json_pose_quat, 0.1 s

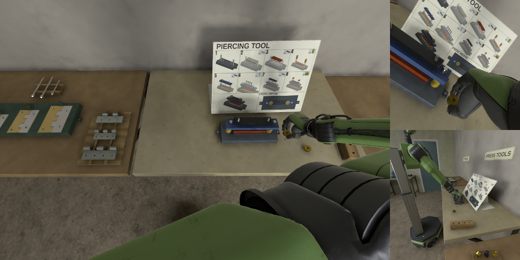R 324 -536 58, 0 -1 -100, 93 -37 0, 21, tips 16 28 124, 24 65 125, 6 63 125, -10 43 56. Base. Camera 108 -26 726, 48 -19 -86, -37 -93 0
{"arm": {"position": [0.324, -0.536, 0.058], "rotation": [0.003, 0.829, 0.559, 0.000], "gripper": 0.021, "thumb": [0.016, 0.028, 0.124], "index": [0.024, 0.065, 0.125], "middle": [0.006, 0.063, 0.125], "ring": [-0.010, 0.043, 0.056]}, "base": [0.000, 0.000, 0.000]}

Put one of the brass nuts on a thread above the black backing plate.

{"arm": {"position": [0.329, -0.536, 0.056], "rotation": [0.001, 0.829, 0.559, -0.003], "gripper": 0.006, "thumb": [0.016, 0.036, 0.122], "index": [0.023, 0.061, 0.124], "middle": [0.006, 0.059, 0.124], "ring": [-0.010, 0.043, 0.057]}, "base": [0.002, 0.000, -0.001]}
